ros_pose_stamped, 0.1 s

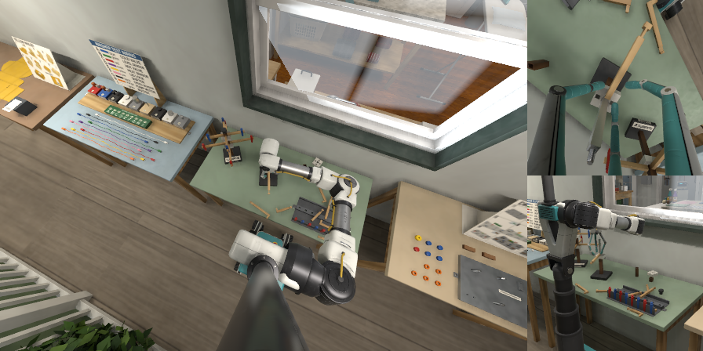R 441 164 201, 4 2 -100, -36 93 0, 46, tips 0 -30 200, 25 15 199, -26 14 199. Base. Camera 38 20 1179, 35 15 -92, 39 -92 0
pose: {position: {x: 0.4407, y: 0.1637, z: 0.2013}, orientation: {x: -0.181, y: 0.983, z: 0.005, w: 0.021}}
gripper: {position: 0.0461}
thumb: {thumb_x: 0.0000, thumb_y: -0.0296, thumb_z: 0.1995}
index: {index_x: 0.0254, index_y: 0.0146, index_z: 0.1994}
middle: {middle_x: -0.0258, middle_y: 0.0144, middle_z: 0.1992}
base: {forward: 0.0000, left: 0.0000, turn_left: 0.000}

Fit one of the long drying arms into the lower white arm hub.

pose: {position: {x: 0.4405, y: 0.1642, z: 0.1915}, orientation: {x: -0.185, y: 0.982, z: 0.003, w: 0.030}}
gripper: {position: 0.0463}
index: {index_x: 0.0261, index_y: 0.0142, index_z: 0.1994}
middle: {middle_x: -0.0258, middle_y: 0.0144, middle_z: 0.1991}
